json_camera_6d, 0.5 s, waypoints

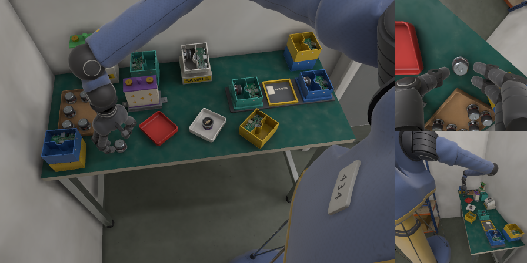R -273 28 1068, -5 49 87, -76 55 -36, 44, tips 0 -34 176, 15 33 178, -15 33 178. Base. Camera 980, -1 -52 -85
{"arm": {"position": [-0.273, 0.028, 1.068], "rotation": [0.649, 0.678, -0.345, -0.759, 0.545, -0.357], "gripper": 0.044, "thumb": [0.000, -0.034, 0.176], "index": [0.015, 0.033, 0.178], "middle": [-0.015, 0.033, 0.178]}, "base": [0.000, 0.000, 0.000]}

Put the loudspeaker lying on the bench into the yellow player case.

{"arm": {"position": [-0.276, 0.025, 1.039], "rotation": [0.621, 0.781, 0.068, -0.634, 0.552, -0.541], "gripper": 0.046, "thumb": [0.000, -0.035, 0.176], "index": [0.015, 0.034, 0.178], "middle": [-0.015, 0.034, 0.178]}, "base": [0.000, 0.000, 0.000]}
